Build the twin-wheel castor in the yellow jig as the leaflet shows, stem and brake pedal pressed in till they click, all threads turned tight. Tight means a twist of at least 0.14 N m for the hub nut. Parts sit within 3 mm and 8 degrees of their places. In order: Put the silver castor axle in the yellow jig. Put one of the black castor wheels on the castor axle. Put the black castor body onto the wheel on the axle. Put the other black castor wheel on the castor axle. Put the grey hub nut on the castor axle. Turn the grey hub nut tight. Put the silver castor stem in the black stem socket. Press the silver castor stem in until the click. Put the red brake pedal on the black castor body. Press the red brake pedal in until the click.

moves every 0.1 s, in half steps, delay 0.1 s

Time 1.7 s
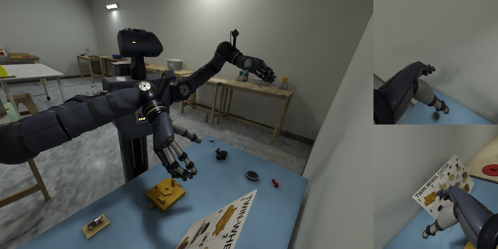C526 R509564337580560492482511402096t515488623i521606624m504606625r487607622l472604602e408555329 L577530426513561422401511492096t515512623i521394624m504394625r487393622l472396602e547533537

hold
R500496500 L500496500
R500484500e500484500 L500484500e500484500
R500470500e500470500 L500470500e500470500
R499458502e500460500 L499458502e500460500
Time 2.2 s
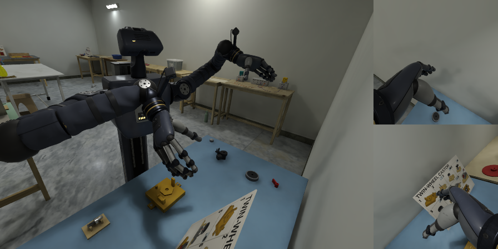C526 R509560337580560492482511402096t515488623i521606624m504606625r487607622l472604602e408552329 L577526426513561422401511492096t515512623i521394624m504394625r487393622l472396602e547530537

R499450502e502454501 L499450502e496452500
R500452500e500456500 L500452500e498454499
R500458500e500460500 L498458499e500458500
R500460500e500460500 L498460499e500460500
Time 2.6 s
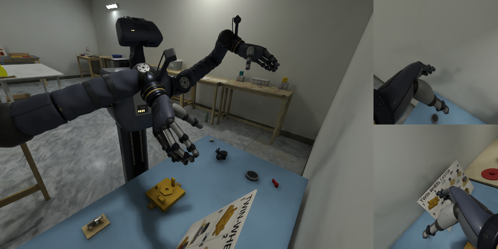C526 R509550337580560492482511402096t515488623i521606624m504606625r487607622l472604602e408542329 L577515426513561422401511492096t515512623i521394624m504394625r487393622l472396602e546520536

R500462500e500460500 L500462500e500460500
R500460500e500460500 L500460500e500460500
R500460500e500460500 L500460500e500460500
R500460500e500460500 L500460500e500460500
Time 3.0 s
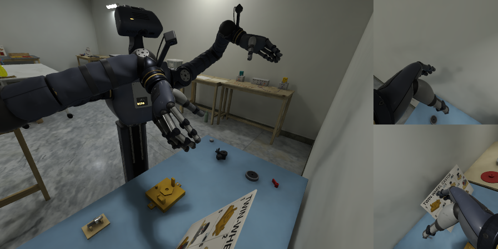C526 R509541337580560492482511402096t515488623i521606624m504606625r487607622l472604602e408533329 L577507426513561422401511492096t515512623i521394624m504394625r487393622l472396602e546510536

R500460500e500460500 L500460500e500462500
R500466500e498464499 L500468500e503468499
R500480500e498474499 L500480500e506478501
hold
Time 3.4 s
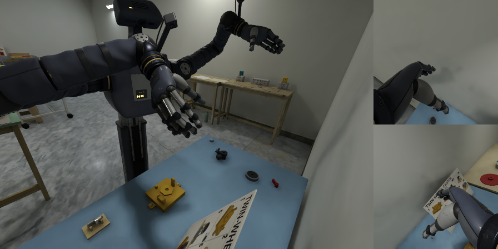C526 R509534337580560492482511402096t515488623i521606624m504606625r487607622l472604602e408525329 L577500426513561422401511492096t515512623i521394624m504394625r487393622l472396602e547503537

hold
R498500499
hold
hold
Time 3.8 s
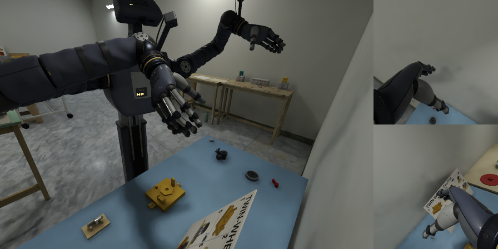C526 R509534337580560492482511402096t515488623i521606624m504606625r487607622l472604602e408525329 L577500426513561422401511492096t515512623i521394624m504394625r487393622l472396602e547503537

B498500498
B488500491
B474500480
L490494506 B461501469
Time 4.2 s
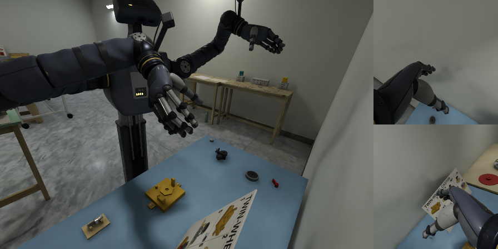C526 R503535338579560490479512403096t515488623i521606624m504606625r487607622l472604602e401525334 L574501425511562422401511495096t515512623i521394624m504394625r487393622l472396602e546503538

B451502461
R489494508 L489494508 B444502457
B443502458
B446502460
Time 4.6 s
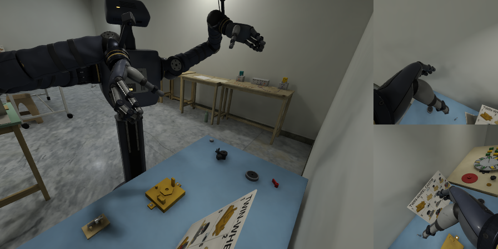C526 R472534352578559480467511406096t515488623i521606624m504606625r487607622l472604602e371525359 L553499429501561421401512507096t515512623i521394624m504394625r487393622l472396602e541503543

B454502465
B465501474
B480500486
R507504492 L506504494
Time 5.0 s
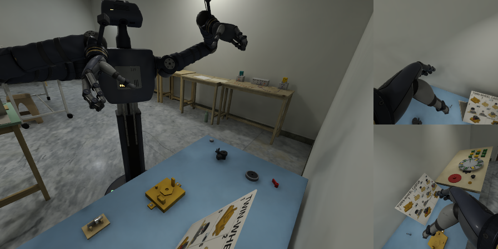C526 R453533363576559474460511409096t515488623i521606624m504606625r487607622l472604602e354525378 L540499433495561421402512515096t515512623i521394624m504394625r487393622l472396602e538503547

hold
hold
hold
L494494506
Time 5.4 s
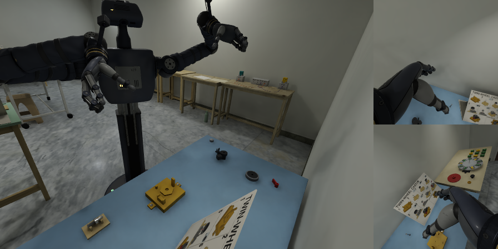C526 R455534361576560474460511409096t515488623i521606624m504606625r487607622l472604602e354525378 L542500431494561421402511516096t515512623i521394624m504394625r487393622l472396602e538503547

hold
hold
hold
hold
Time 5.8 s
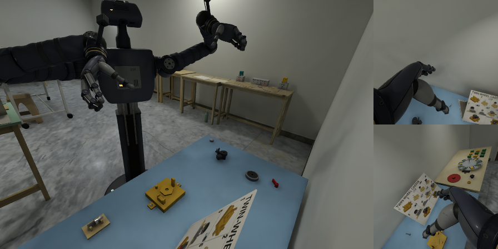C526 R454534362576560474460511409096t515488623i521606624m504606625r487607622l472604602e354525378 L542500432494561421402511516096t515512623i521394624m504394625r487393622l472396602e538503547

hold
hold
Li499500500m500513500r500505501
Li496500500m500539491r500528499l501515506
